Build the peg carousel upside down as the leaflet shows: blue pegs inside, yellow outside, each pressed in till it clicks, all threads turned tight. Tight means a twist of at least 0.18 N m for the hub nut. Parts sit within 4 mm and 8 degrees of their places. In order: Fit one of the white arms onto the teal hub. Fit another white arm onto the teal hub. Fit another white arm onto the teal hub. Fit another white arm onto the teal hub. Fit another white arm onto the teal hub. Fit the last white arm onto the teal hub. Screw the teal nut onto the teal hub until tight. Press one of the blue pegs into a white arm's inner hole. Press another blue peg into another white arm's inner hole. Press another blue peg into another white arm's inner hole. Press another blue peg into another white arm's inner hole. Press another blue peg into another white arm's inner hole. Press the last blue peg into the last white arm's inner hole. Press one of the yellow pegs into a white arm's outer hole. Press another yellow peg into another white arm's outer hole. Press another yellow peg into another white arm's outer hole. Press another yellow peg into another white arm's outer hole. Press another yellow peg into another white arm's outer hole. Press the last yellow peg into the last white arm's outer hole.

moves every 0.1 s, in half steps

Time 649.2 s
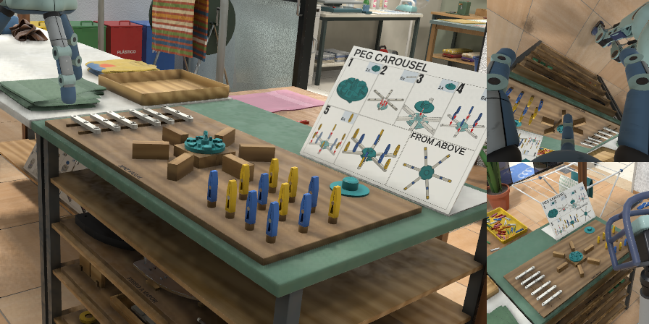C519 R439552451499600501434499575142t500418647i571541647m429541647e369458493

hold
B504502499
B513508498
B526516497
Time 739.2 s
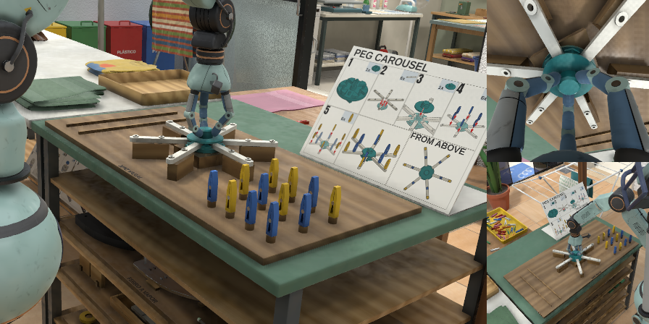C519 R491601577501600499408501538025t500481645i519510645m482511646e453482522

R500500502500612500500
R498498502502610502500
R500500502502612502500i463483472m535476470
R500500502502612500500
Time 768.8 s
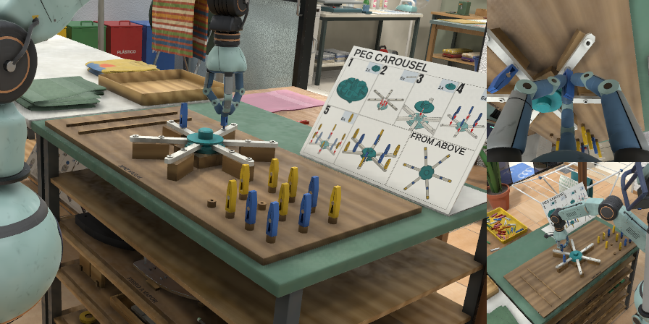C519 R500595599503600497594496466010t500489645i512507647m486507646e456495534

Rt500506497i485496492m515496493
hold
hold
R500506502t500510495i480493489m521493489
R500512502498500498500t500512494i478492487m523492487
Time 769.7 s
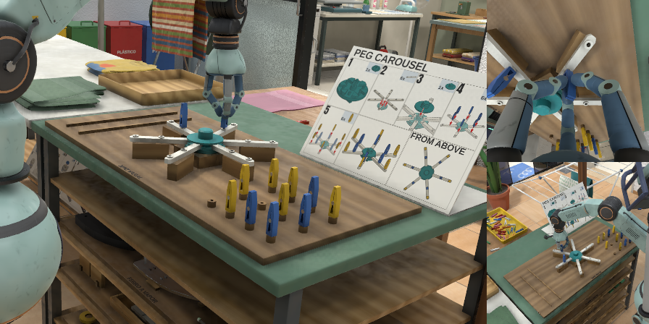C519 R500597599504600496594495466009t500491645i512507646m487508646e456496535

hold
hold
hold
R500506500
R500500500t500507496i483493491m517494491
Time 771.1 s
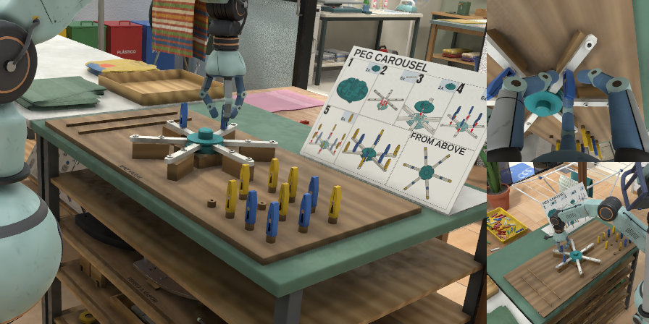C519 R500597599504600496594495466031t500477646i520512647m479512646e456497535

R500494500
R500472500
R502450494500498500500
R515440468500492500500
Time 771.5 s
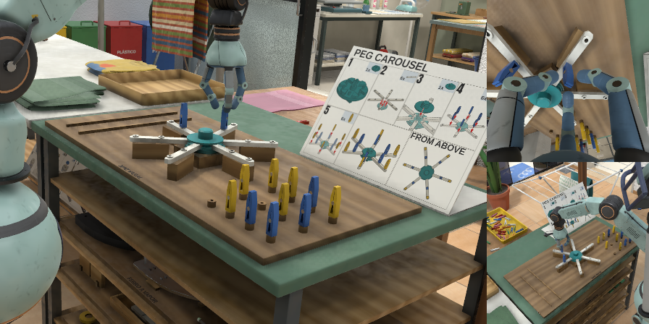C519 R500590598504600496594495468031t500477646i520511647m480512646e455494533

R532442437500486502500
R548466409500476502500
R559494390500466502500
R561508380500460504500
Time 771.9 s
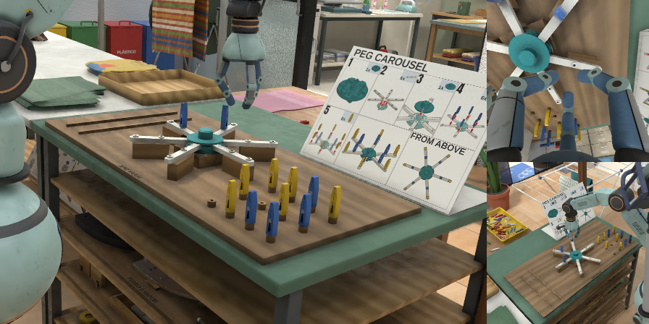C519 R511585577503600498599497488031t500477646i520511647m480512646e457484521

R561508378498456502500
R561508380498454502500
R561508382498452502500
R561508382500452502500
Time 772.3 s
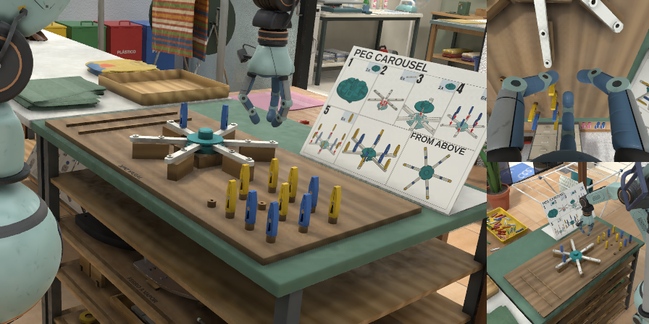C519 R524586551502600499597499522031t500477646i520511647m480512646e462479509

R561508380500452502500
R561506382498456502500
R561508384498458500500
R559512388500462500500
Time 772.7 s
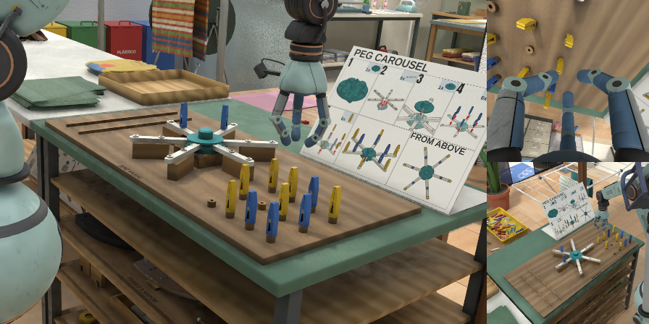C519 R537588525500600500585500553031t500477646i520511647m480512646e468478498

R551518401500470500500
R536530431498480500500
R517540466498490500500
R506528490
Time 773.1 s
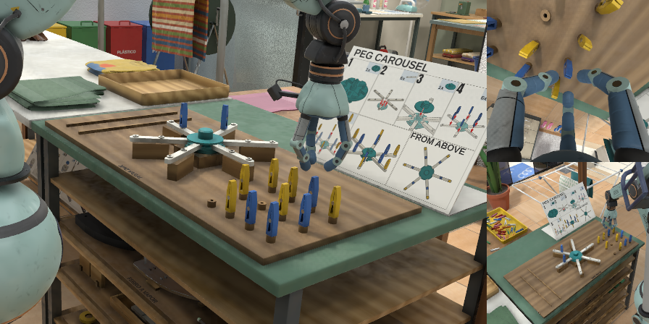C519 R543595513500600500578500563031t500477646i520511647m480512646e474481493

hold
hold
hold
R500522500500498500500
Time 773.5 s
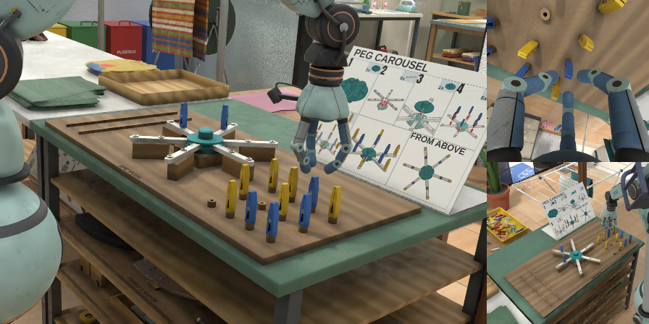C519 R544595513500600500578500563031t500477646i520511647m480512646e475482493

R500544500t500503500i497498500m503498500
R500552500t500503499i495498498m503497499
R500544500t500503500i496498500m503498500
R500526500t500504500i496498500m503498500
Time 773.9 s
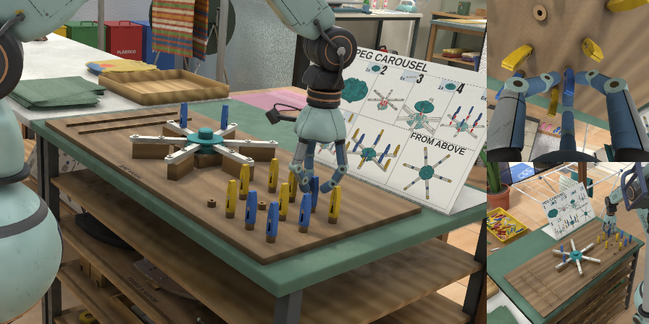C519 R543605512500600500577500564023t500480646i517510646m483510646e478486494

Rt500503501m503498501
R500500500t500504500i496498500m504498500
Rt500504500i496498500m504498500
Rt500505500i496498500m505497500
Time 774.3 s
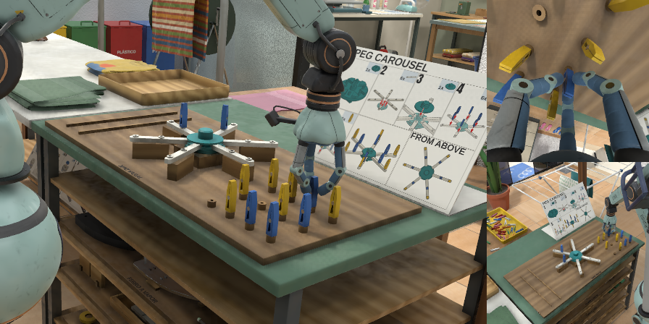C519 R543606512500600500577500564015t500485646i514508647m485508647e479486494

Ri500500499m500500499
Rt500504500i500501499m500501499
Rt500505500
Rt500501500i497499499m503499499
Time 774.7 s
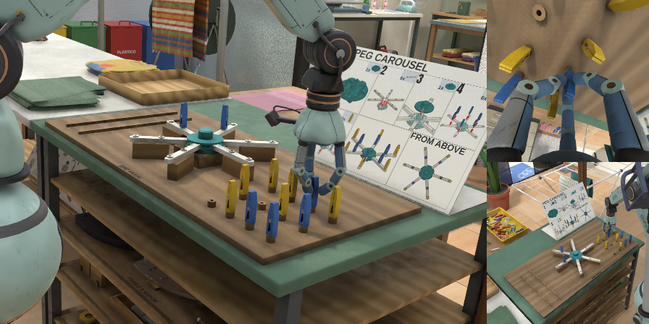C519 R543606512500600500577500564014t500490647i514509647m485509647e479486494

Rt500503498i492495496m508495496
Rt500505496i488492494m513492494
Rt500508495i487493493m514492493
Rm513494494
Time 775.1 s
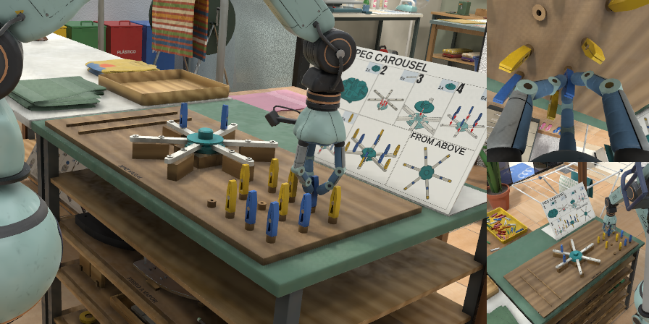C519 R543606512500600500577500564010t500490645i513506646m487506646e479486494

Rm512495494
Ri487495494
R500498500
R500478500
R498454500
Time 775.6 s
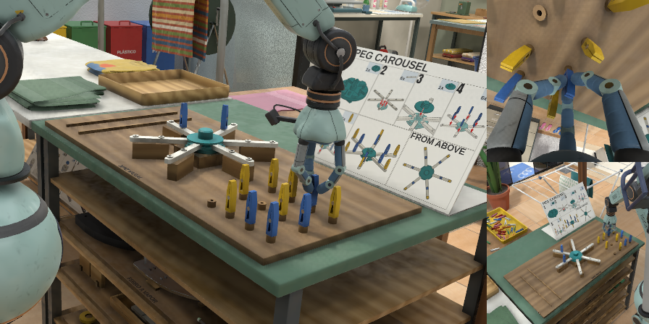C519 R544604513500600500577500564010t500490645i513506646m487507646e478486494

R494424502500496500500
R486406510500490500500
R455424535500482500500
R420456560500472500500
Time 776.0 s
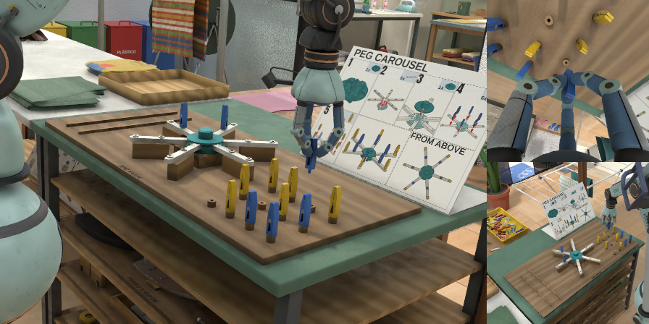C519 R539587516501600500572499569010t500490645i513506646m487507646e469476493

R404482575498466502500
R400494577498462502500
R398500579500458502500
R398502577502458502500
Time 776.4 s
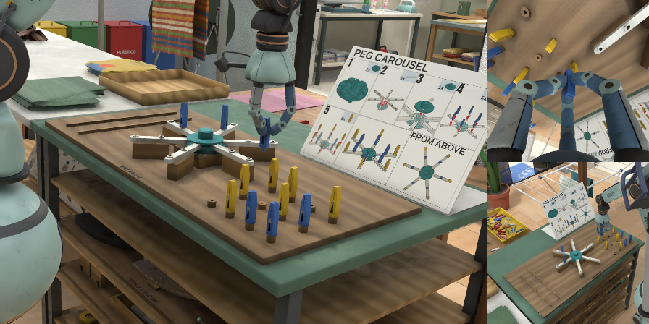C519 R517584533500600499550500587010t500490645i513506646m487507646e456470497

R398502577502458502500t500506497i487496494m513495494
R398500579500456502500
R396500581500456500500
R398500579500458500500
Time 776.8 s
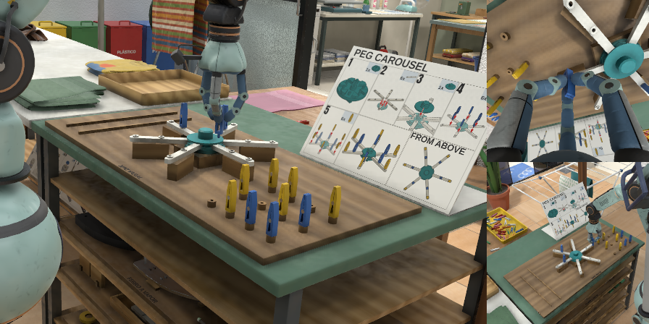C519 R495584550501600500519500598010t500490645i513507646m487507646e446467502

R398500579502462502500
R400502579502466502500
R406504574500474502500
R416510564500480502500
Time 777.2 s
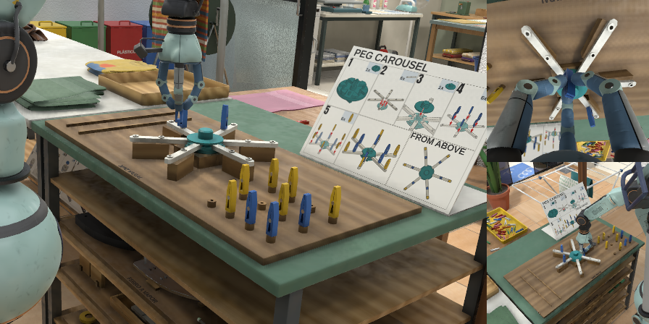C519 R473585567501600499494501600010t500490645i513507646m487507646e440467508

R445524543
R471532523502496502500
R490524510
R498508502
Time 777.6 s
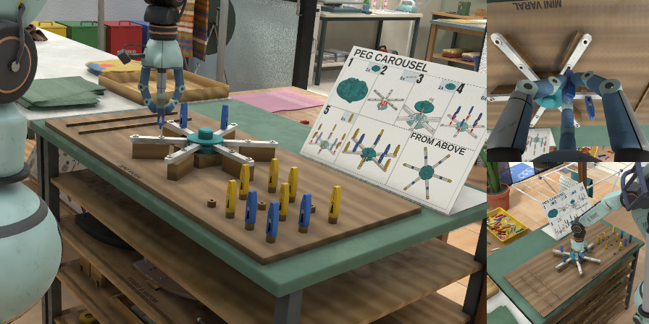C519 R465590573500600500489500599010t500490645i513507646m487507646e439469513

hold
Ri486496493
R500502500
R500508500506498502500
